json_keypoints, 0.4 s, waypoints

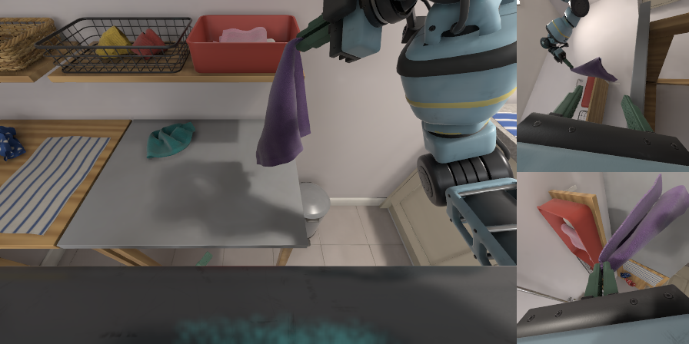R 525 -81 447, 62 52 -59, -69 0 -73, 4. L 263 141 33, 67 -60 43, 54 0 -84, 70. Base. Head 0 52. Camera 130 0 581, 62 0 -79, 0 -100 0
{"right": {"points": [450.9, -143.9, 517.3, 533.6, -81.3, 455.8, 516.8, -81.3, 438.0]}, "left": {"points": [182.1, 213.3, -19.2, 287.2, 141.1, -5.3, 238.6, 141.4, 70.7]}, "base": [0.0, 0.0, 0.000], "head": [0.000, 0.908]}

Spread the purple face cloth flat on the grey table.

{"right": {"points": [446.9, -127.2, 522.6, 531.7, -68.1, 460.8, 518.4, -67.9, 445.9]}, "left": {"points": [193.4, 204.3, 0.1, 302.6, 139.3, 20.3, 249.3, 140.2, 96.7]}, "base": [0.1, 0.1, 0.000], "head": [0.000, 0.907]}
